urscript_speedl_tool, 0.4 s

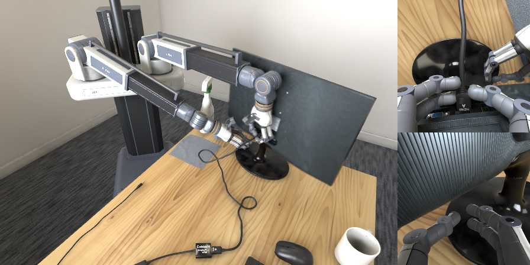R 212 645 804, 90 44 -8, -8 -1 -100, 9, tips 0 -14 145, 12 12 147, -12 12 146. L 226 552 713, 2 100 9, -44 -8 90, 11, tips 0 14 128, 12 -12 129, -12 -15 130. Camera 680, -1 59 81, 100 1 0

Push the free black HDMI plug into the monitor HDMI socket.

speedl(in_tool([0.000, 0.000, 0.000, 0.00, 0.00, 0.00]), a=5) # right
rq_move(224) # right
set_thumb([0.000, 0.000, 0.000]) # right
set_index([0.000, 0.000, 0.000]) # right
set_middle([0.000, 0.001, 0.002]) # right
speedl(in_tool([0.000, 0.001, 0.000, 0.02, -0.01, 0.00]), a=5) # left
rq_move(255) # left
set_thumb([0.000, 0.000, 0.000]) # left
set_index([0.000, 0.000, 0.000]) # left
set_middle([0.000, 0.000, 0.000]) # left
